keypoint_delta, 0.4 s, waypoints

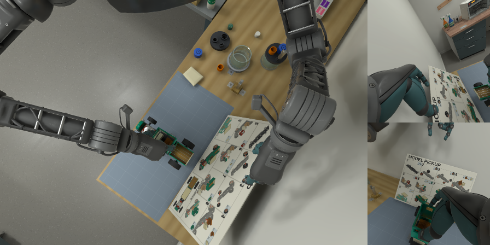R -66 827 86, 19 94 29, 83 1 -56, 43, tips 16 7 125, 15 87 126, 6 45 63, -10 43 56. L 173 633 4, 0 100 0, 32 0 95, 35, tips 15 -12 124, 15 -81 125, 7 -44 74, -10 -40 66. Base. Camera 1040, 1 99 17, 100 -1 0

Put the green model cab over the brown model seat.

R500521501509501490484501508t502529496i501471497m500500500r500500500 L500500500502500504499500496t500500500i500500500m500500499r500500500 B500500500
